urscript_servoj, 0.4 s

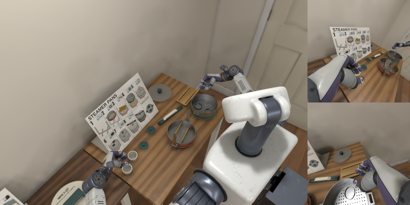R joints 12 38 23 66 74 -73 2, 537 -499 111, 13 74 -66, 93 -31 -17, 18, tips 15 30 124, 21 63 125, 4 63 125, -13 64 122, -28 66 109. L joints 14 63 -28 108 108 -45 6, 460 202 202, -26 -72 -65, -94 34 0, 16, tips 15 -31 124, 21 -62 125, 4 -62 125, -12 -63 122, -28 -65 110. Torso joints 851. Base. Camera -30 459 1233, 48 -44 -76, -70 -71 -3
servoj([0.2145, 0.6619, 0.4039, 1.1565, 1.2986, -1.2734, 0.0265]) # right
rq_move(207) # right
set_thumb([0.015, 0.030, 0.124]) # right
set_index([0.021, 0.063, 0.125]) # right
set_middle([0.004, 0.063, 0.125]) # right
set_ring([-0.013, 0.064, 0.122]) # right
set_little([-0.028, 0.066, 0.109]) # right
servoj([0.2474, 1.1010, -0.4824, 1.8917, 1.8773, -0.7837, 0.1062]) # left
rq_move(213) # left
set_thumb([0.015, -0.031, 0.124]) # left
set_index([0.021, -0.062, 0.125]) # left
set_middle([0.004, -0.062, 0.125]) # left
set_ring([-0.012, -0.063, 0.122]) # left
set_little([-0.028, -0.065, 0.110]) # left
set_torso([0.851])
set_base([0.000, 0.000, 0.0000])

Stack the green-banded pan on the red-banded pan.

servoj([0.2142, 0.6092, 0.3831, 1.1023, 1.2845, -1.2154, -0.0372]) # right
rq_move(181) # right
set_thumb([0.015, 0.025, 0.124]) # right
set_index([0.021, 0.068, 0.125]) # right
set_middle([0.004, 0.068, 0.125]) # right
set_ring([-0.013, 0.069, 0.122]) # right
set_little([-0.028, 0.071, 0.109]) # right
rq_move(212) # left
set_thumb([0.015, -0.032, 0.124]) # left
set_middle([0.004, -0.061, 0.125]) # left
set_little([-0.027, -0.064, 0.109]) # left
